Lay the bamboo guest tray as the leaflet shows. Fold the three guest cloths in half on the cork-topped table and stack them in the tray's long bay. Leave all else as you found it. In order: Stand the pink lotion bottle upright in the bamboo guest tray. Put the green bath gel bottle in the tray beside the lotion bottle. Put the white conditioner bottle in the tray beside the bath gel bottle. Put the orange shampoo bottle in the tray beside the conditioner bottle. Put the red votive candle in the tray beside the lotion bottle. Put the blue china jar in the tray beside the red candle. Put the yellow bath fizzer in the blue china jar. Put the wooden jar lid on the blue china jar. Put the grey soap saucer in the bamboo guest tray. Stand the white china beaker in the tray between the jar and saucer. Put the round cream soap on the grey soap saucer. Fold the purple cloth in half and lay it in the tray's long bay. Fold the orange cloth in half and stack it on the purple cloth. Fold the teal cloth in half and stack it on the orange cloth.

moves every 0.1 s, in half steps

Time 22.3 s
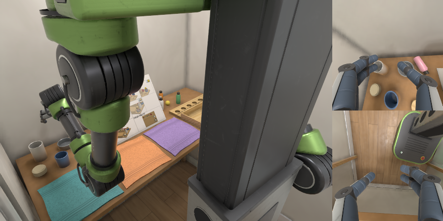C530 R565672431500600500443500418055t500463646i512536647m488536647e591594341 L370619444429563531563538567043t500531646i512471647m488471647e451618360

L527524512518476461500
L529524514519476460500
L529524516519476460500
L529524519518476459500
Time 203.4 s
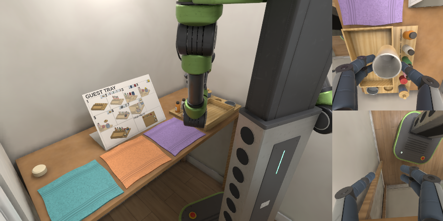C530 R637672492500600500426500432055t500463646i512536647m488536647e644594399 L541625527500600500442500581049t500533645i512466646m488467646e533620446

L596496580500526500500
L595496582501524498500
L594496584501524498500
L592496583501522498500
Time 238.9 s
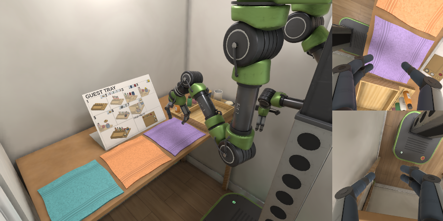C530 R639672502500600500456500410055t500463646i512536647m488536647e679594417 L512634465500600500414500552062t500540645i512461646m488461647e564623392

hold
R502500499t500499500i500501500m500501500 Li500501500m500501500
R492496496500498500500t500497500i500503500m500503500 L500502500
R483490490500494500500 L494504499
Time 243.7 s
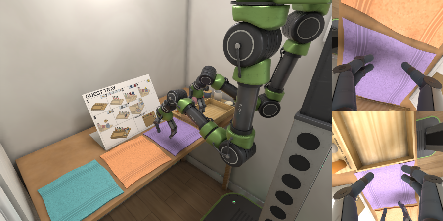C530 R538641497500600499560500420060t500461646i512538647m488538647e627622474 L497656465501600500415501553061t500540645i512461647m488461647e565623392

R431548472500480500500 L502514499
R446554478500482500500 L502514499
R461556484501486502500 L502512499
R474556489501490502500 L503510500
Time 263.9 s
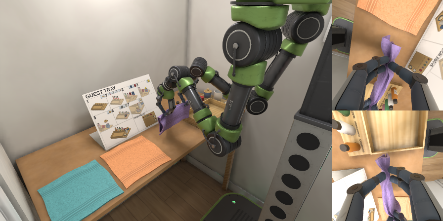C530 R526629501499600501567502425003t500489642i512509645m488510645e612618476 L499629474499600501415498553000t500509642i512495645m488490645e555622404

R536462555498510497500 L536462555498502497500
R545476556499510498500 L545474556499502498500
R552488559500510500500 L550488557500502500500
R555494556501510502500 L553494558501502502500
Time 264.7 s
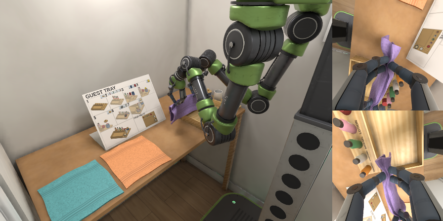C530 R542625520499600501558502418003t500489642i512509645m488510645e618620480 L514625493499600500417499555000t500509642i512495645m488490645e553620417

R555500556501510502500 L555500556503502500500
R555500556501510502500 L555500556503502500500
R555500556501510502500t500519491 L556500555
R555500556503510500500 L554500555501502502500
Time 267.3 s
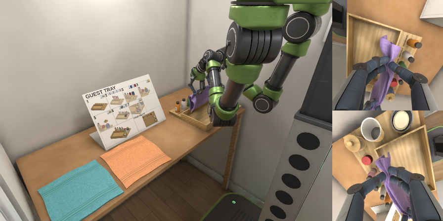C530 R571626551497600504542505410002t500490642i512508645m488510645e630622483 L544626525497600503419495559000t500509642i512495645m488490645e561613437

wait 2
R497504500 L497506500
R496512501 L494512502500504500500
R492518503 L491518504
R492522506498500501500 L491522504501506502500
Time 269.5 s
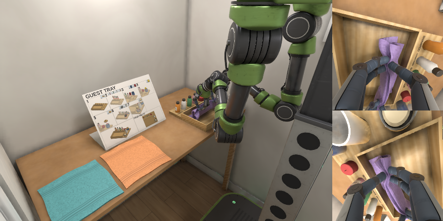C530 R578649544489599511545515412002t500490643i512508645m488510645e650622464 L550649518489599512426484565000t500510642i512495645m488491645e563620417

R522528473506496505500 L522530473505502506500
R522528473506496505500 L522528476506500505500
R522526473506496505500 L522528473506500505500
R522526476506498505500 L522526476
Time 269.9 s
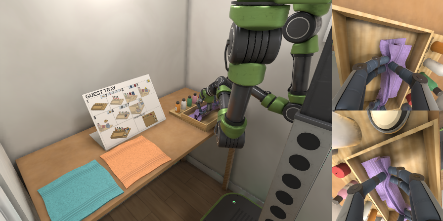C530 R581654540486598514547519414002t500489643i512508645m488510645e657620457 L554654514485598515427479565000t500510642i512495645m488491645e563622411

R520524477505498504500 L520526477505502504500
R519522478504498505500i500483492 L517522480505502504500
R518520481504498505500 L516520481504500505500
R515516484504498505500 L515516484504500505500
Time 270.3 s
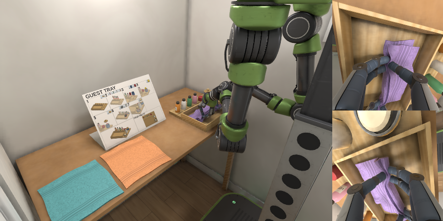C530 R584658537483597517547523415002t500489643i512508645m488510645e662618451 L557658511483597517428476565000t500510642i512495645m488491645e563622406

R514514485 L514514485
R510512487 L510512487
R507508492503500500500 L506508491501500502500
hold
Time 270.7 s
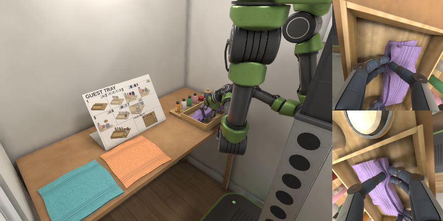C530 R586660535482597518547524415002t500489643i512508645m488510645e664617449 L558660509482597518428474564000t500510642i512495645m488491645e563622404

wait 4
L500500497
hold
L499500496
hold
hold
hold
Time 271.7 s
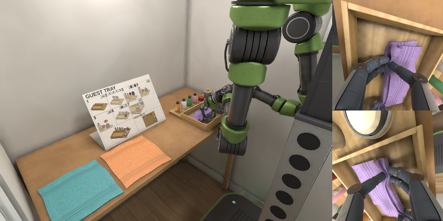C530 R586660535482597518547525415002t500489643i512508645m488510645e665616448 L558660508482597518428474564000t500510642i512495645m488491645e563623403

hold
Rt500519490 Li500515492
Rt500511495i500492496m500492496 Lt500491495i500506496m500507496
Rt500494500i500509500m500508500 Lt500508501i500489501m500492501
Rt500482502i500520501m500519501 Lt500520503i500477502m500481502
Rt500479503i500522502m500520502 Lt500522504i500475502m500480502
Ri500516501m500514501 Li500483501
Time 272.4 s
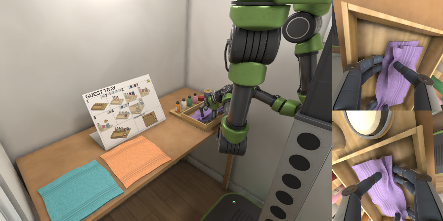C530 R586660535482597518547525415032t500475645i512524646m488524646e665616448 L558660508481597518428474564032t500525645i512477647m488476646e563623403

Rt500494501i500507501m500506501 Lt500506500i500493500m500494500
Ri500504500m500501500 Lt500501500i500495500
Ri500504500
Li500495500
Ri500505500
Li500494500
R502498496 Li500494500
Ri500505500 L503498498i500493500
R504496495i500506500 L503496498
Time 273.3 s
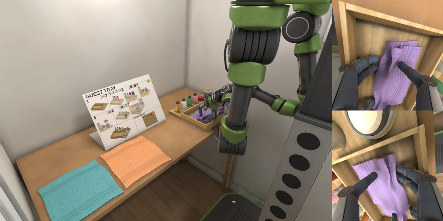C530 R586660535482597518547525415043t500469646i512528646m488530647e664617448 L558660509482597518428474564043t500531646i512472646m488470646e563623403

R504496495 Li500493501
R504494495 L505494496
R502494496 L504494495i500494501
R502494496 L504492495
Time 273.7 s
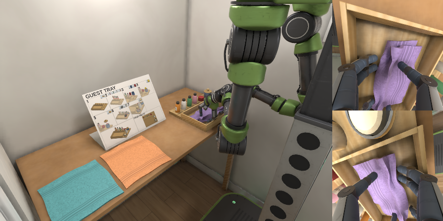C530 R586659535482597518547525415044t500469646i512530646m488530647e665617448 L558660509482597518428474564044t500531646i512470647m488470646e563623404

R502492496i500505500 L502492496i500495500
R502490496 L503490498
R502488496 L503488498
R502486496i500503501 L503484498
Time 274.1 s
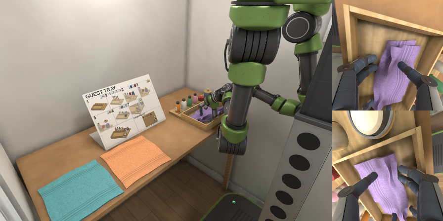C530 R586658535482597518547525415045t500469646i512532646m488530647e665617448 L558658508482597518428474564045t500531646i512468647m488470646e563623404

R500482497 L502482499i500498500
R500480497 L502480499
R500474500i500498500 L500476497i500502500
R500470500i500496500 L500472497i500504500
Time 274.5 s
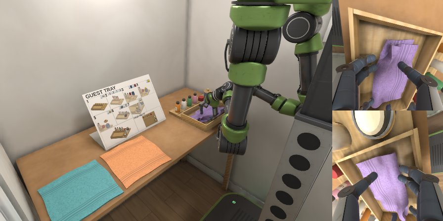C530 R586655535482597518547525415046t500469646i512534647m488530647e664617449 L559655508481597518428474564046t500531646i512466647m488470646e563622404

R500466500i500496499 L499466498
R500462497 L500462500
R500458497 L500458500
R500456497 L502456499
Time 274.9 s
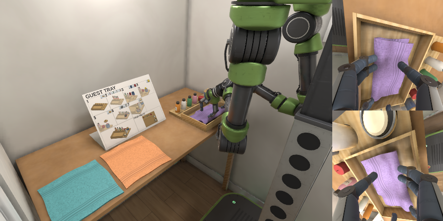C530 R586649535482597518547525415044t500469646i512530646m488530647e664617449 L558649508482597519428474564044t500531646i512470647m488470646e563622405

R500454500 L500454497
R500454500 L500454497
R502456499 L500456497
R500460497 L500460497
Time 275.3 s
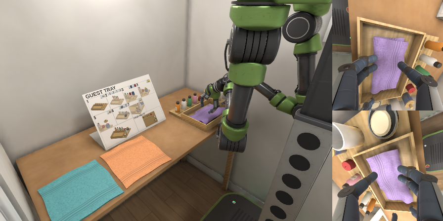C530 R586642535482597519547525415044t500469646i512530646m488530647e662618451 L558642508482597518428474564044t500531646i512470647m488470646e564622407

R500466497 L500466497
R500470497 L500470497
R500476497 L502476499
R500482497 L500482497
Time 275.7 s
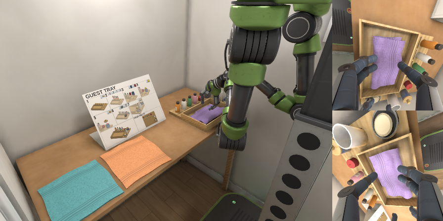C530 R586637535482597519547525415044t500469646i512530646m488530647e661618452 L558637508481597518428474564044t500531646i512470647m488470646e564622409

R499488498
hold
hold
hold
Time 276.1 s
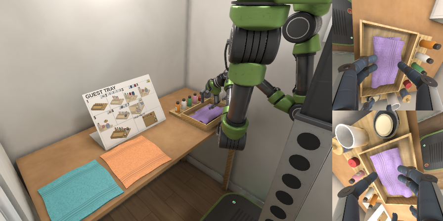C530 R586636535482597518547525415044t500469646i512530646m488530647e660619453 L558636508481597518428474564044t500531646i512470647m488470646e564622410

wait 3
R500500497
hold
hold
B500502499
B500509499
B500518500
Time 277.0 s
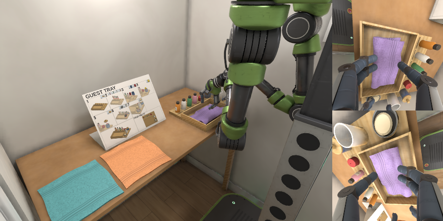C530 R585636534482597518547525415044t500469646i512530646m488530647e659619452 L558636507481597518428474564044t500531646i512470647m488470646e563622409

L496498495 B500528501
B500538500
B500546500
B500553500
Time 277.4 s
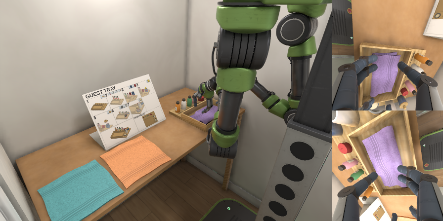C530 R572636521482597518547525415044t500469646i512530646m488530647e648619441 L544636495481597518428474564044t500531646i512470647m488470646e552622398

B500558501
B500563500
B500566500
B500568500
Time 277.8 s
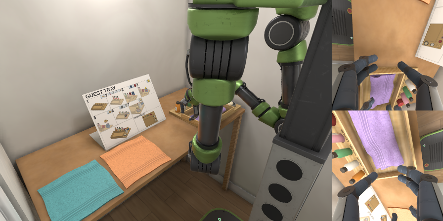C530 R552636502482597518547525415044t500469646i512530646m488530647e629619423 L524636476481597518428474564044t500531646i512470647m488470646e533622380

B500569501
B500568501
B500566501
B500562500
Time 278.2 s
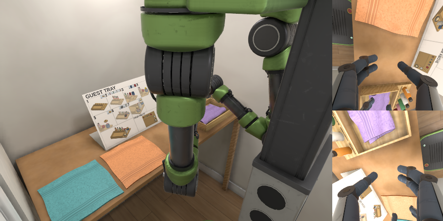C530 R530636481482597519547525416044t500469646i512530646m488530647e607619402 L503636455482597518428474564044t500531646i512470647m488470646e512622359

B500557500
B500551500
B500544501
B500536500
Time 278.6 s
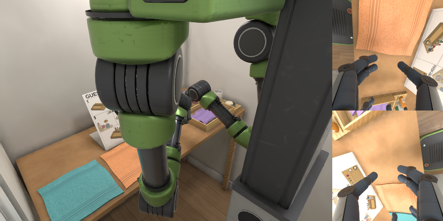C530 R514636466482597519548525416044t500469646i512530646m488530647e591619386 L487636440482597519428474564044t500531646i512470647m488470646e495622343

B500527500
B500518500
B500508500
hold
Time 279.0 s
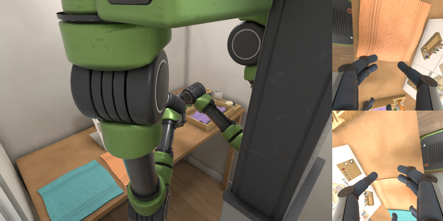C530 R510636462482597519548525416044t500469646i512530646m488530647e585619380 L482636435482597519428474564044t500531646i512470647m488470646e489622337

hold
hold
hold
hold
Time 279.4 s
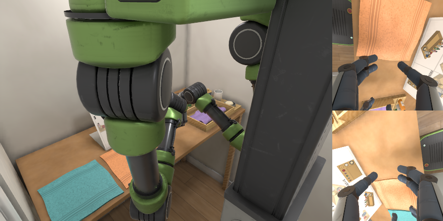C530 R511636463482597518547525416044t500469646i512530646m488530647e585619381 L483636436481597518428474564044t500531646i512470647m488470646e489622338

hold
hold
hold
R491502494499498498500t500498500i500503500m500503500 L491502494499500498500t500502500i500498500m500497500
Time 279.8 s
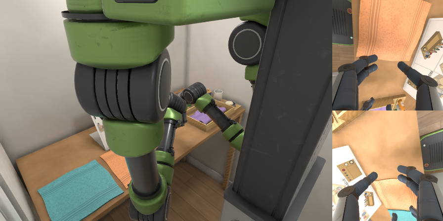C530 R510636462482597518547525416044t500469646i512530646m488530647e585619380 L483636436481597518428474564044t500531646i512470647m488470646e489622337

R480506487498496497500t500492500i500509500m500509500 L478506487498502497500t500508500i500492500m500491500
R464512479495494494500t500492500m500508500 L462512479494504495500t500508500
R452516473493492490500 L450518473492506493500
R440522467490490490500 L438522467488506491500
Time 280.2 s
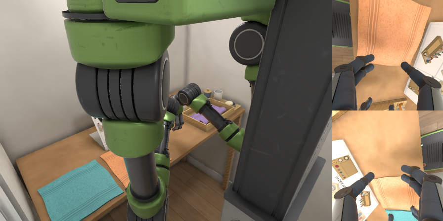C530 R505638459485598515551520417059t500461646i512538646m488538647e584620384 L477638433485598515428478567059t500539646i512463647m488462646e488622335

R432524463489490488500 L431524464487506490500
R427526459489488488500 L425524463487506490500
R427526459489488488500 L423526460487508490500
R426526458489488488500 L423526460489508488500
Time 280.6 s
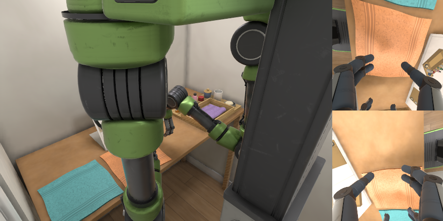C530 R493643453491599508558512419060t500461646i512538646m488538647e578622393 L465643427491599508430488571060t500539646i512462647m488462646e486623331

R427528459488488487500 L423526460489508488500
R427532459489488488500 L426530461487506490500
R431538462489490488500 L428536464488506491500
R440546467491490492500 L436546468490506493500
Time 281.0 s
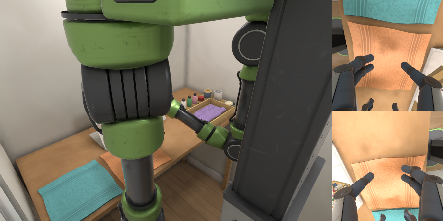C530 R481648447498600501563502423060t500461646i512538646m488538647e569623399 L453648421498600502433497574060t500539646i512462647m488462646e485623328

R451556472492492493500 L446556471492504493500
R464558479 L460558477
R476554485 L475556484
R486544491 L486546491
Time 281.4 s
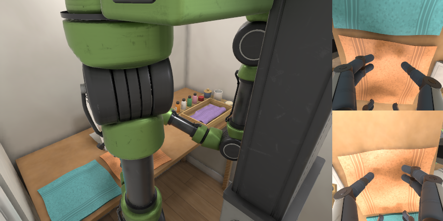C530 R475658444501600499565499424060t500461646i512538646m488538647e565623401 L446657417501600499434501575060t500539646i512462647m488462646e485623326

R492534493500500500500 L492536493
R498522497 L495522496500502500500
hold
hold
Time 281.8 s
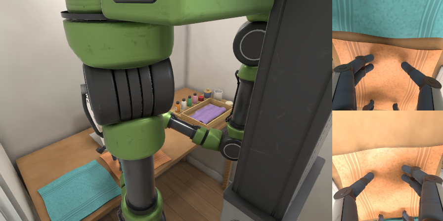C530 R475661443501600499565498424060t500461646i512538646m488538647e565623401 L445661417501600499434501575060t500539646i512462647m488462646e485623325

L502500499
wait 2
R500502497 L502502499
R500510497 L502510499
R502514499 L502514499
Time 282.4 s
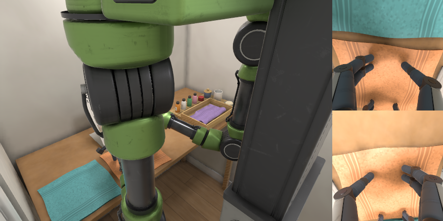C530 R475662443501600499565499424060t500461646i512538646m488538647e565623400 L445662417501600499434501575060t500539646i512462647m488462646e486623325

R502512499 L502514499
R502510499 L502510499
R502508499 L502508499
R502508499 L502508499
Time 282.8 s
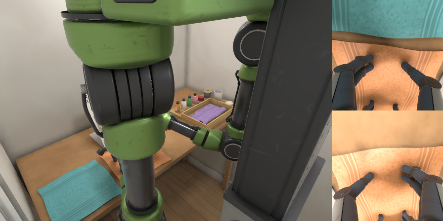C530 R475664443501600499565499424060t500461646i512538646m488538647e565623400 L445664417501600499434501575060t500539646i512462647m488462646e486623324

R502508499 L502510499
L502508499
R502504499m500501500 L502506499t500501500
Rt500499500i500500501
Li500499500
hold
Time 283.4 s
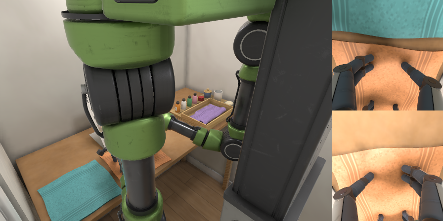C530 R475664443501600499565499424059t500461645i512538647m488537646e565623400 L445664417501600499434501575059t500538645i512462646m488462646e486623325

hold
Rt500505500i500495500m500495500 Lt500495500i500505500m500505500
hold
L502504499
Rt500505500i500495500m500495500 Lt500501500m500505500
Rt500505500m500495500 Lt500501500i500505500
Rt500505500i500495500 L502506499t500499500i500501500m500500501
Rt500505500i500495500m500495500 Lt500489498i500508499m500507499
Rt500505500i500495500m500495500 Lt500478495i500516497m500516497
Rt500505500i500499500 Lt500471491i500523495m500523495
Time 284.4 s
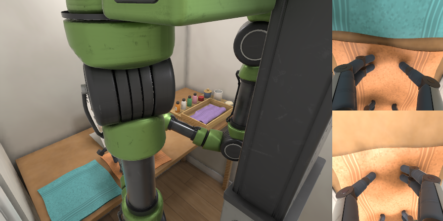C530 R475664443501600499565499424052t500465646i512536647m488534647e565623400 L445664417501600499434502575046t500529644i512466646m488466646e486623325

Rt500505500m500499500 L500504500t500476492i500522495m500523495
Rt500505500 Lt500483495i500519496m500519496
Rt500505498i500496499m500496499 Lt500489498i500514497m500514497
Rt500515496i500487498m500487498 L500502497t500491499i500512498m500511498
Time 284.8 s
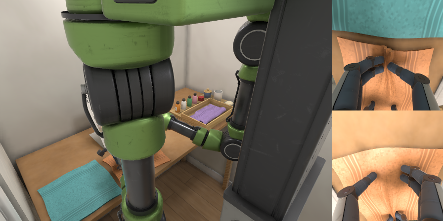C530 R474664443501600499565499424051t500468646i512537647m488535647e565623400 L445665417501600499434502575004t500508638i512485643m488487642e486623325

Rt500524492i500479496m500479496 L500504497t500490497i500513497m500512497
Rt500525491i500478495m500477494 Lt500488496i500514496m500513496
Rt500519493i500480495m500479494 Lt500487494i500515495m500513495
R500502500t500513496i500485496m500484496 Lm500514495
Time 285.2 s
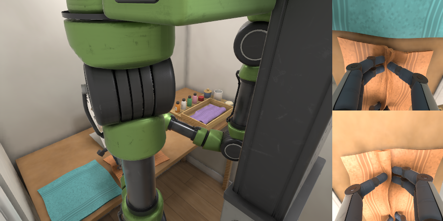C530 R475665443501600499565498424003t500494637i512515642m488513642e565623400 L445665417501600499434501575003t500507640i512486644m488488644e486623324

R502504499t500509498i500489498m500489498 Lt500487494i500516494
Rt500510498i500490498
R502506499t500511496i500489497m500488496 Lm500515494
Rt500512495i500488496m500487496 Lt500486493
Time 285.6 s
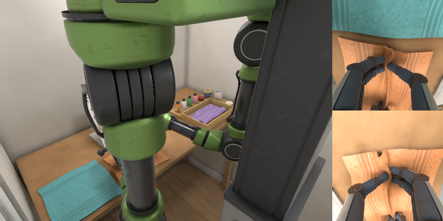C530 R475665443501600499565499424001t500494639i512513644m488511644e565623400 L445665417501600499434501575003t500507640i512487644m488488644e486623324

R502506499t500513494i500487495 Li500516494
Rm500486495
Ri500486495
hold
Rt500514494 L499504498
Rm500486494
Rt500514493
R502504499t500514493i500485494 L500506500
Rm500485494
R502506499
Rt500515493
L499504498
hold
hold
L499506498
R503504498t500515492
hold
R503506498
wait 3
L499504498
hold
hold
L500506500
hold
hold
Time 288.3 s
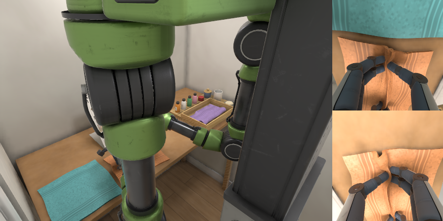C530 R475664443500600499565499424000t500494641i512513644m488511645e565623400 L445665417501600499434501575003t500507640i512487645m488488644e486623325

R502500499 L499500498
R502494499 L499492498
R502484499 L500484500
R500476500m500484493 L500474500t500485493
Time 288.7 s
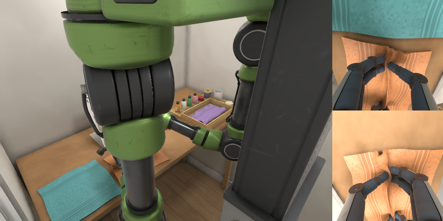C530 R475663443501600499565498424000t500494641i512512644m488511645e565623400 L445663417501600499434502575003t500508641i512487645m488488644e486623325

R499466498i500485494 L501464502i500516493m500515494
R500458500500498500500 L501458502
R500454503 L502454503
R498452507i500485494 L500454507i500517493m500516493
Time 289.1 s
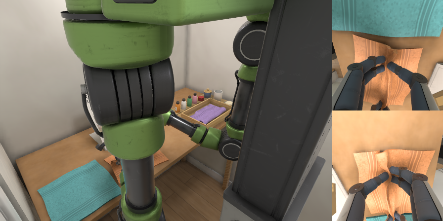C530 R474657444501600499566498425000t500494641i512512645m488511645e564623401 L445657418501600499434501575003t500507641i512487645m488488645e485623326

R496454511t500516492 L500454510500498500500t500484492
R498454514 L501456514
R499456518 L502456516
R498458521 L503456520501498502500
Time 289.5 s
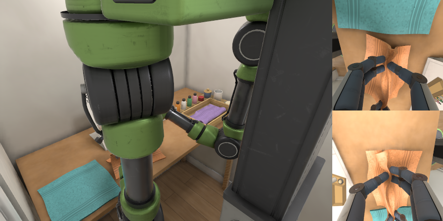C530 R474649446501600499566498425000t500494641i512512645m488511645e560623402 L445649420501600499433501575002t500507641i512487645m488488645e484623330

R498460524m500483492 L502458523
R499462526502498499500 L502460526
R499464528 L502464529500496500500
R498466531 L500464530
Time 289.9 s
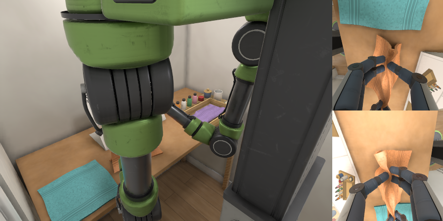C530 R473643451501600499566498425000t500494641i512512645m488511645e556622404 L445643424500600499432501574002t500507641i512487645m488488645e482622336

R498466531 L500466530500496500500
R498466531501500502500 L500466530
R499470528 L503470528501498502500
R501474524 L504472525501498502500
